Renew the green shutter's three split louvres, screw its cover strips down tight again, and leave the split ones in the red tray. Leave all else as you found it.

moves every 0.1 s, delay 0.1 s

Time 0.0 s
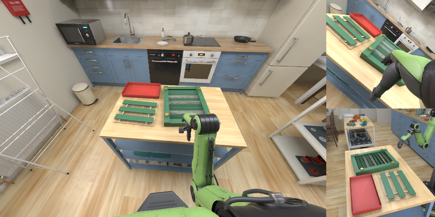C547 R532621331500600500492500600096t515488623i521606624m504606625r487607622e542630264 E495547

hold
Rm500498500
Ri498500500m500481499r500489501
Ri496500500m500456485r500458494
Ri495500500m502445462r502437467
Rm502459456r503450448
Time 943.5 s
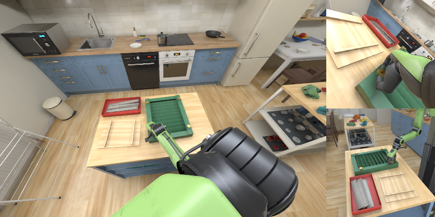C552 R478687343500600500448500585012t519529607i518566608m507544572r490541564e535632265 E465552

Rt497498500i502503500
Rt491500500i508500500
Rt486502500i512497500
Rt487503500i511495500
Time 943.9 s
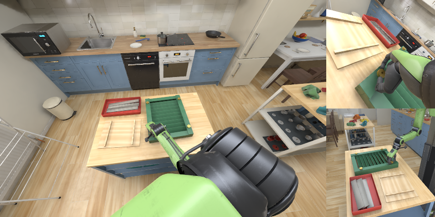C552 R478687343500600500448500585014t511528606i525567608m507544572r490541564e536632265 E465552

Rt493504500i505494500
Rt500506499i500493499
Rt504507499i496493498
Rt506506499i496494498
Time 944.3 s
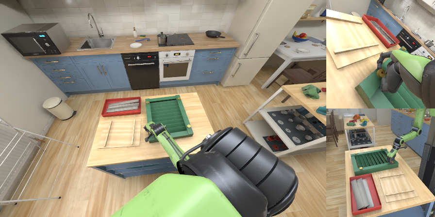C552 R478687343500600500448500585004t505533606i529560607m507544572r490541564e536632265 E465552

hold
Rt505503499i496496499
Rt506502498i495497498
Rt507502498i494498498
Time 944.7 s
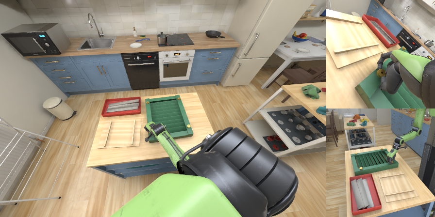C552 R478687343500600500448500585005t508533607i527561608m507544572r490541564e536632265 E465552

Rt508502498i494497498
Rt508502498i494496498
Rt508502498i495495498
Rt507503498
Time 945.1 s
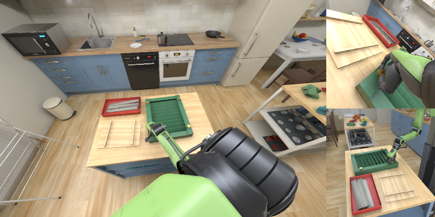C552 R478687343500600500448500585009t515531607i519565609m507544572r490541564e535632265 E465552

Rt504498499i498499499
Rt503498499i500502499
Rt502497499i500504499
Rt499498500
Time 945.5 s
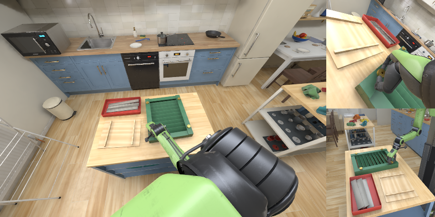C552 R478687343500600500448500585013t519528606i518567608m507544572r490541564e536632265 E465552

Rt494499500i505502500
Rt488501500i510498500
Rt486503500i513495500
Rt490504500i508494500
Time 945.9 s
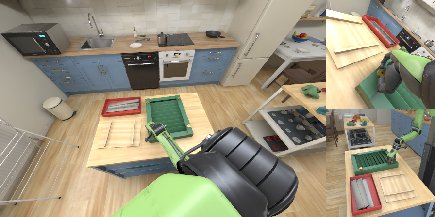C552 R478687343500600500448500585012t508528606i528566608m507544572r490541564e536632265 E465552

Rt497505500i502494500
Rt503507499i497493499
Rt505507498i496493498
Rt505505499
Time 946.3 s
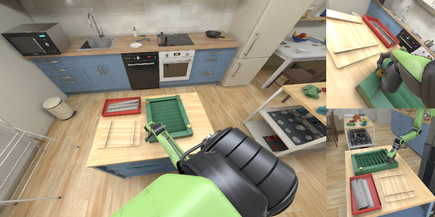C552 R478687343500600500448500585004t506534606i529560608m507544572r490541564e536632265 E465552

Rt505503499i496497498
Rt506503499
Rt507502498i495498498
Rt508502498i494497498
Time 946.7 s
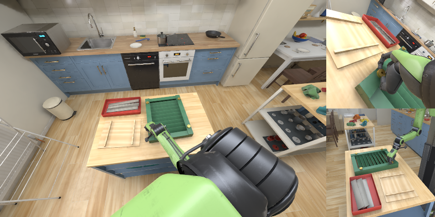C552 R478687343500600500448500585005t508533607i527562608m507544572r490541564e536632265 E465552

Rt509502498i494497498
Rt508502498i494496498
Rt507503498
hold
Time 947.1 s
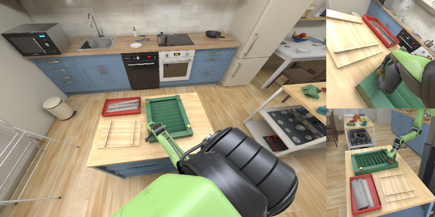C552 R478687343500600500448500585009t516531607i519565609m507544572r490541564e535632265 E465552

Rt503498499i499500499
Rt503497499i499504500
Rt501497499
Rt496498500i503503500
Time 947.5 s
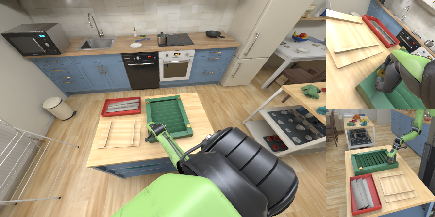C552 R478687343500600500448500585014t519528606i517568608m507544572r490541564e536632265 E465552

Rt490500500i509499499
Rt486502500i512496499
Rt488503500i510495500
Rt494505500i504495500
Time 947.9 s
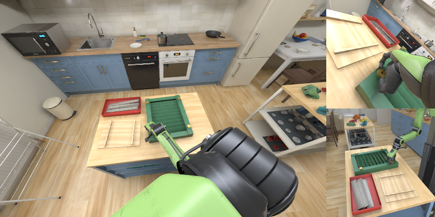C552 R478687343500600500448500585011t505529606i529565608m507544572r490541564e536632265 E465552

Rt501507499i499494499
Rt505508499i496492498
Rt506505499
Ri496496499
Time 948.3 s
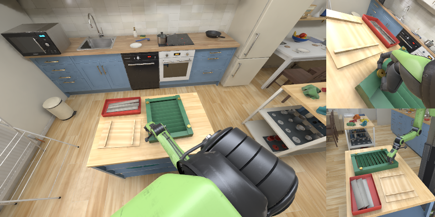C552 R478687343500600500448500585004t505534607i529560608m507544572r490541564e536632265 E465552

Rt506503498i496497498
Rt507503498i495497498
Rt508502498i495497498
Rt508502498i494496498
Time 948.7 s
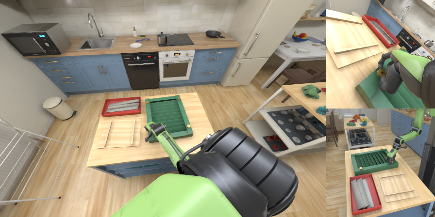C552 R478687343500600500448500585006t509533607i525563609m507544572r490541564e535632265 E465552

Rt508502497i494495497
Rt508503498i495495498
hold
Rt504498499i499499499
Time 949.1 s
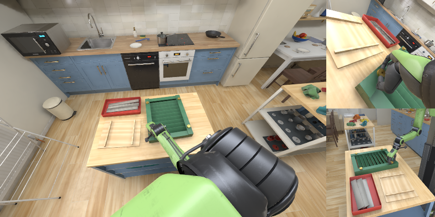C552 R478687343500600500448500585009t517531607i518565609m507544572r490541564e535632265 E465552

Rt503497499i499502499
Rt502497499i499504499
Rt498498500i501503500
Rt492499500i506501500
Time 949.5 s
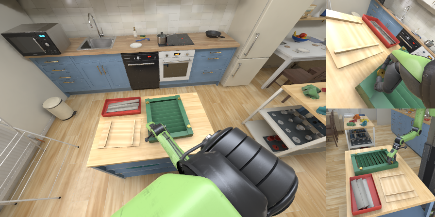C552 R478687343500600500448500585014t519527606i517568608m507544572r490541564e536632265 E465552

Rt487501500i511498500
Rt487503500i512495500
Rt492504500i507495500
Rt499506499i501494499
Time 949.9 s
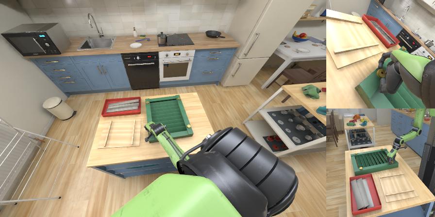C552 R478687343500600500448500585010t504529606i530564608m507544572r490541564e536632265 E465552

Rt504507499i497493498
Rt505507499i496493498
Rt505504500
Ri496496499
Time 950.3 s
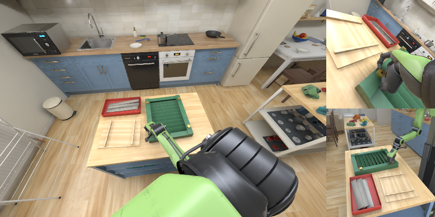C552 R478687343500600500448500585004t506533607i529560608m507544572r490541564e535632265 E465552

Rt506503498i495497498
Rt507503498i494497498
Rt508502498i494497498
Rt509502497i494496497
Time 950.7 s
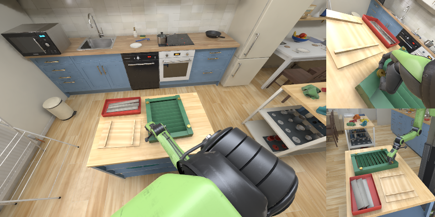C552 R478687343500600500448500585007t510532607i524564609m507544572r490541564e535632265 E465552

Rt508503497i495495497
Rt507503497
hold
Rt503502498i500496498
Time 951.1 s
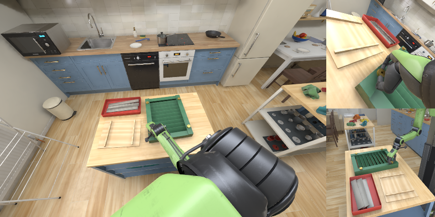C552 R478687343500600500448500585010t517530607i518565608m507544572r490541564e535632264 E465552

Rt502499499i499501499
Rt502497500i499504500
Rt501497500
hold
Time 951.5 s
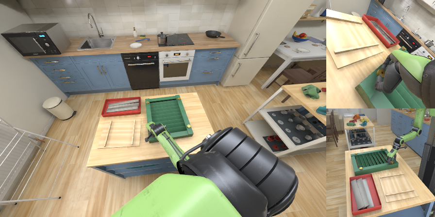C552 R478687343500600500448500585014t519527606i517568608m507544572r490541564e536632265 E465552

Rt499499500
Ri501500500
Rt501500500i500500499
Rt499499500m500500501r500500501
Rt498498500i499501500m500499502r500500502
hold
Rt499505500i500496500
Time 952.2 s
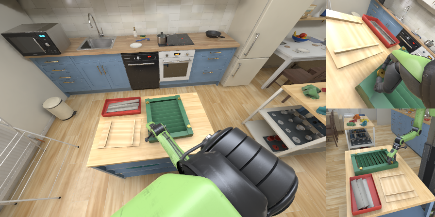C552 R478687343500600500448500585016t518525606i517569608m507544574r490541565e536632265 E465552

Rt500505500
Ri501495500
Rt500497500i500495500
Rt500499499i500499499
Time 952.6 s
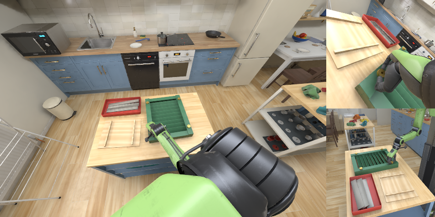C552 R478687343500600500448500585011t517528607i517565608m507543574r490541566e536632265 E465552

Rt500502498i500497498m500500497r500500498
Rr500500497
Rt501504499i501496499m500500497
Rm500500497r500500497
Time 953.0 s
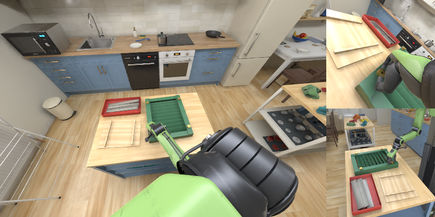C552 R478687343500600500448500585010t517529606i518564607m507543571r490541563e536632265 E465552

Rm500500497r500500497
Rm500500497
Rt500502499m500500497r500500497
hold
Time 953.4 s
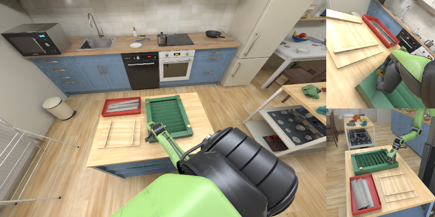C552 R478687343500600500448500585010t518529606i518564608m507544568r490541560e536632265 E465552

Rm500500497r500501498
hold
hold
Rm500501499r500501499
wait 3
Rt500503499i500498499m500500501r500500501
Rt500498500i500504500m500500502r500499502
Rt499497500i501505500m500500503r500499503
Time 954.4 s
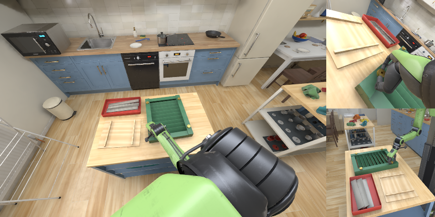C552 R478687343500600500448500585011t517529606i518565608m507545565r490542558e535632265 E465552

Rt495498500i505503500m500500503
Rt490500500i510499500r500500502
Rt488503500i512496500m500500502r500500502
Rt491504500i508495500
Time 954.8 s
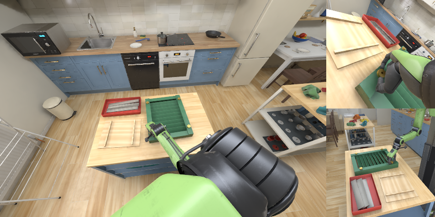C552 R478687343500600500448500585014t510527606i526568608m507544568r490541561e536632265 E465552

Rt496505500i502494500m500500502
Rt502506499i498493499r500500501
Rt505507499i496493498
Rt505505499r500500501
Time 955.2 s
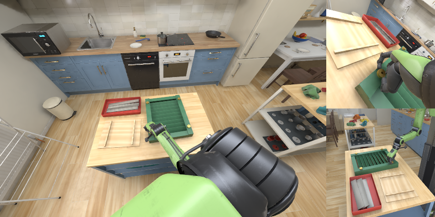C552 R478687343500600500448500585004t505533606i530560607m507544570r490541562e536632265 E465552

Rt505504499i497497498m500500501
Rt506503499i496497498
Rt507502498i495498498
Rt508502498i494498498
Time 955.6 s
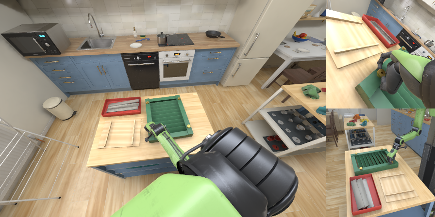C552 R478687343500600500448500585005t507533607i528562608m507544571r490541563e536632265 E465552

Rt508502498i493497498r500500501
Rt509502497i494495497
Ri495494497
Rt506503498
